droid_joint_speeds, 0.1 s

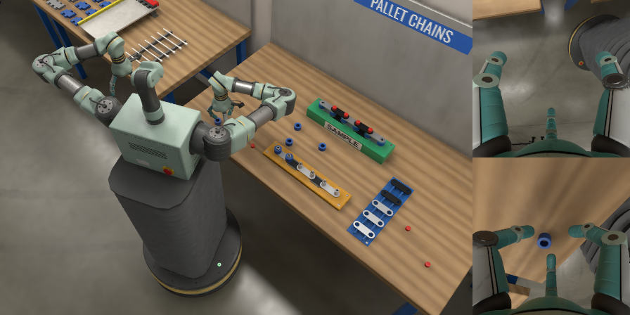R joints 77 28 -87 123 -140 114 80, 383 -80 882, 0 0 -100, -92 40 0, 60, tips 0 -38 140, 33 19 140, -33 19 140. L joints 105 78 -93 132 -120 119 -76, 332 362 1009, 0 0 -100, 0 -100 0, 142, tips 0 82 147, 71 -41 147, -71 -41 147. Torso joints 359. Base. Camera -678 -608 2294, 51 23 -83, 36 -93 -4

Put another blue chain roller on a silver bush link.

[-0.07, -0.17, -0.05, -0.21, -0.07, -0.07, 0.01, 0.58, 0.000, 0.000, 0.000, 0.000, 0.000, 0.000, 0.000, 0.000, 0.000, 0.00, 0.00, 0.00, 0.01, 0.00, 0.00, 0.01, 0.00, 0.000, 0.000, 0.000, 0.000, 0.000, 0.000, 0.000, 0.000, 0.000, 0.000, 0.000, 0.000, 0.00]
